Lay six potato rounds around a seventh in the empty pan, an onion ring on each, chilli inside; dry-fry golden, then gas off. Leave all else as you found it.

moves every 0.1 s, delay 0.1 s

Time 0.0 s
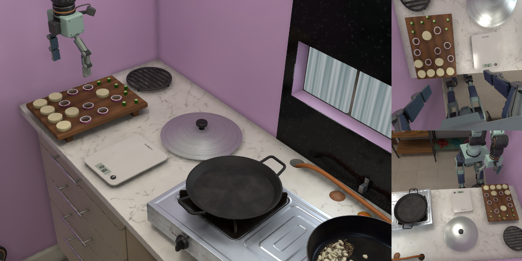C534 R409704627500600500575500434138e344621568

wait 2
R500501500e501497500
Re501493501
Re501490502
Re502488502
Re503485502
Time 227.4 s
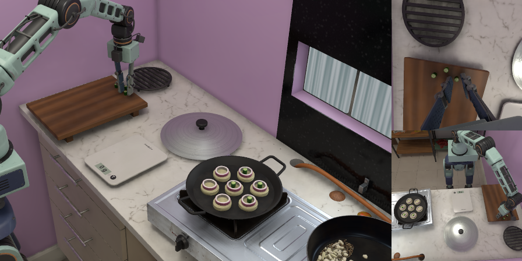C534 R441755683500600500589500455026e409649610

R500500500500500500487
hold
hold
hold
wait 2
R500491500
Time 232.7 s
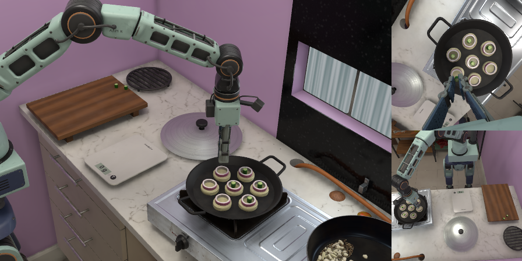C534 R522725548500600500507500400013e438627545

R500519500
R500516500
R500512500
R500507500500500500507
R500503500
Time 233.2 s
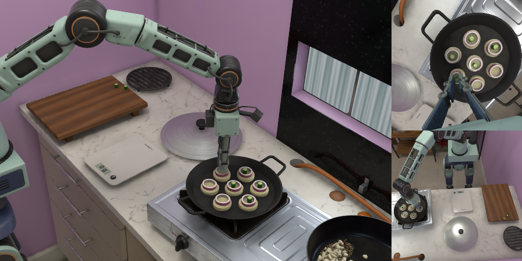C534 R522733548500600500507500400013e441630545

hold
hold
hold
hold
R500490501
R499481503
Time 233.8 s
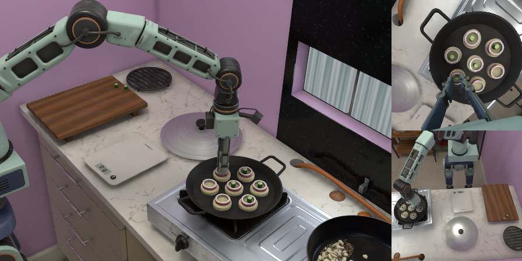C534 R522734548500600500507500400020e441631545

R493475512500499500500
R486476523500498500500
R480480535500496500500
R475487543500493500500
R474493546500491500500
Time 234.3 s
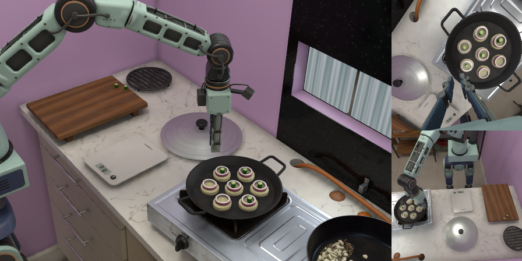C534 R515722560501600500512500401020e434623549

R475497545500491500500
R473499546500491500500
R473500546501490500500
R474499546501490500500
R474500546501489500500
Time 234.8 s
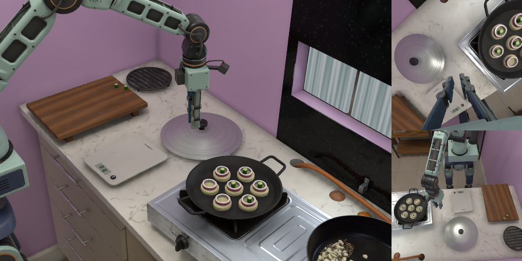C534 R501721585501600501529500404020e425615558

R474500546500489500500
R473500546500489500500
R474500546501488500500
R474500545501488499500
R474500546501488499500
